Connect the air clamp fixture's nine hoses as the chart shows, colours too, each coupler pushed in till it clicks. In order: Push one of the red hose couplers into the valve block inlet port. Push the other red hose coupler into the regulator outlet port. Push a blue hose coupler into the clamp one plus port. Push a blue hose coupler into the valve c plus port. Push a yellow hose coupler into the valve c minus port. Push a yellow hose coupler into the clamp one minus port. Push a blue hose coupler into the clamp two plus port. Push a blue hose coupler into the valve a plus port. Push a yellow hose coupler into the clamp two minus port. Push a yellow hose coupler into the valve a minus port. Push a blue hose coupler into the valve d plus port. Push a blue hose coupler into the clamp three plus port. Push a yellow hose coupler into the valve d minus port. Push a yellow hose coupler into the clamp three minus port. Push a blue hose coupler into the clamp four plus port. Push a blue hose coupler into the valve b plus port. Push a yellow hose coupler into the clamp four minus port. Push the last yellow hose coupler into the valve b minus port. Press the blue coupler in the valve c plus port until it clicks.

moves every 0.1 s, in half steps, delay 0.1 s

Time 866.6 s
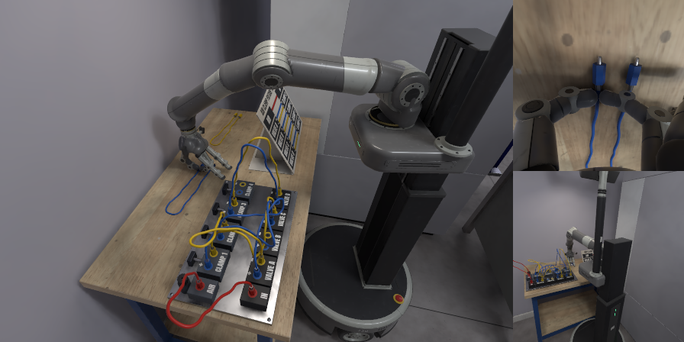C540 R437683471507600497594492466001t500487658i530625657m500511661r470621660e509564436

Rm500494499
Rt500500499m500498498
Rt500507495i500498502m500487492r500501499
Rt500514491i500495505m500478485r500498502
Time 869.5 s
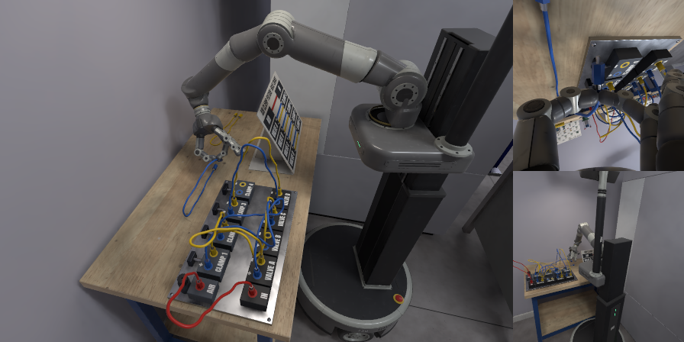C540 R461655452529568432593464504000t500488659i530603674m500509661r470595676e514552465

R548470462451490513500
R545476459456490513500
R539486448465492510500
R534496438477496506500
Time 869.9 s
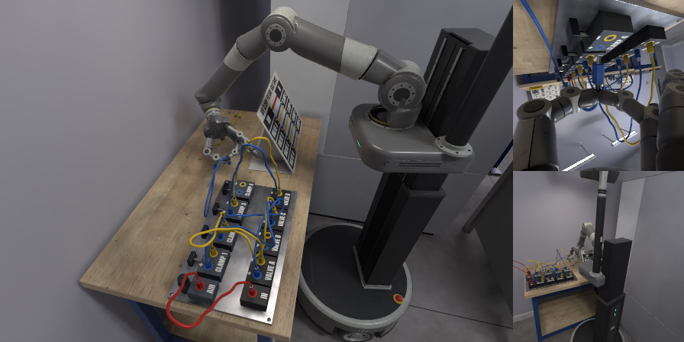C540 R472649444530544415595477522000t500488659i530603674m500509661r470595676e517551474

R528504429
R524512428e497486473
R517520439e494496477
R512526456e490506478
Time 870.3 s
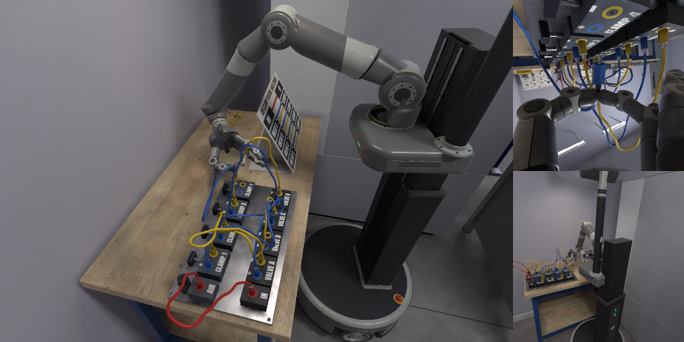C540 R478649428530535412595482525000t500488659i530603674m500509661r470595676e517549470

R509528471
R505528484500500500500
R501520491
R501512497
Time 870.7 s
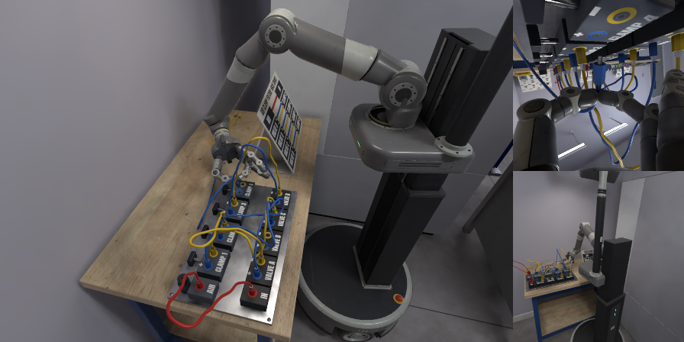C540 R480655421531535412595482526000t500488659i530603674m500509661r470595676e515551467

hold
hold
R500500500
hold
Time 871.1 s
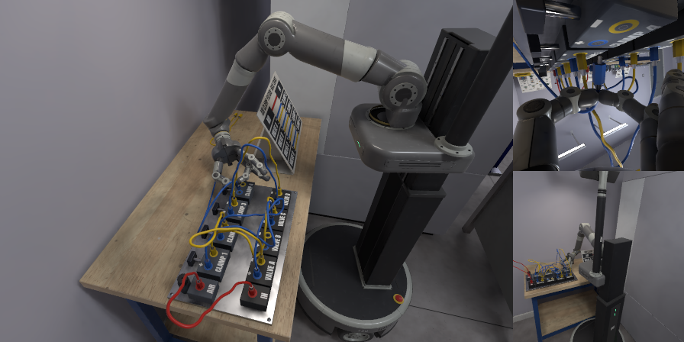C540 R480657421531535412595482526000t500488659i530603674m500509661r470595676e515552466

hold
hold
R499508498
R499516496
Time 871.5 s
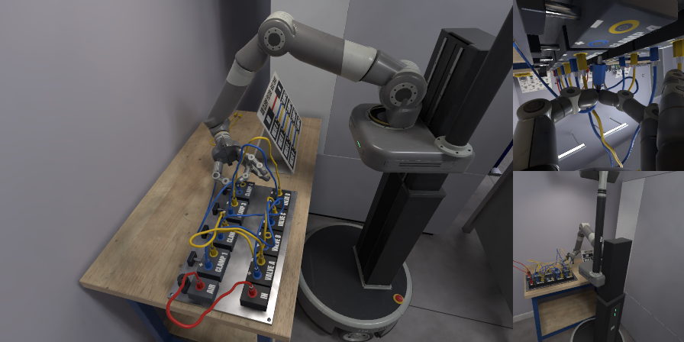C540 R480657421531535412595482526000t500488659i530603674m500509661r470595676e515552466

R499516498
R500510500
R500506500
R500506500
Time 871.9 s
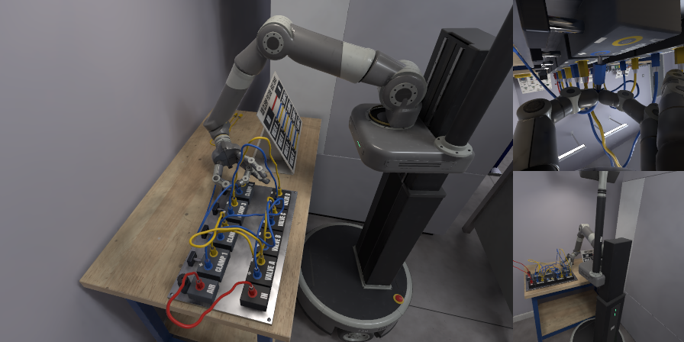C540 R480660420531535412595482526000t500488659i530603674m500509661r470595676e514555466

R500508500
R501506502
R501504510
R503502520
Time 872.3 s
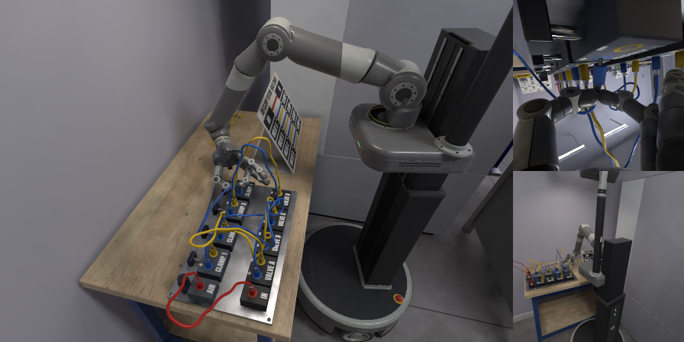C540 R480661420531535412595482526000t500488659i530603674m500509661r470595676e513556466

R504502524
R504508524500500500500
R504514518
R504520511
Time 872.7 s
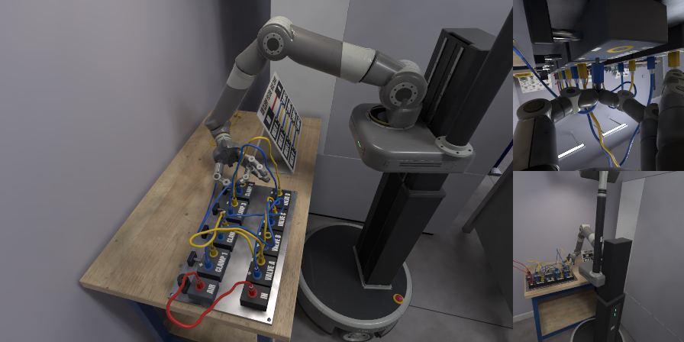C540 R480661424530535411595483526000t500488659i530603674m500509661r470595676e514556468

R504522505
R503518501
hold
R501518502
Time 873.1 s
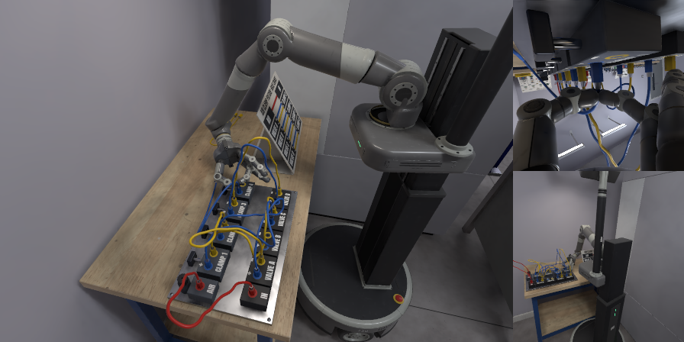C540 R481662425530535411595483526000t500488658i530603674m500509661r470595676e514558469

hold
hold
R503518501t500517488
Rt500511492i500510494m500480486r500508496
Rt500499497i500517488m500497494r500517491
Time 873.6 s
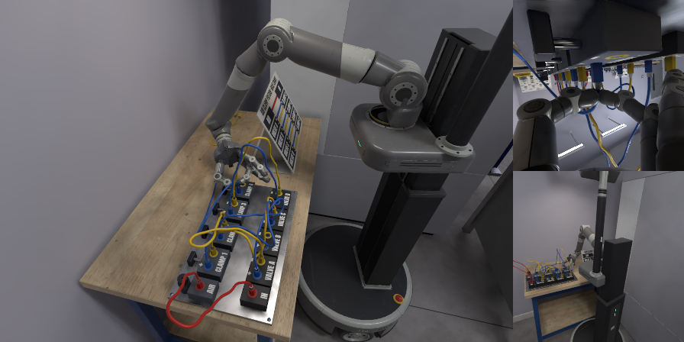C540 R481662425530535411595484526000t500488658i530603673m500509661r470595676e514557469

Rt500490500i500515489m500510499r500525485
Rt500488501i500515488m500512500r500517489
Rt500486504i500509492m500513502r500514489
R499516504t500486504m500507501
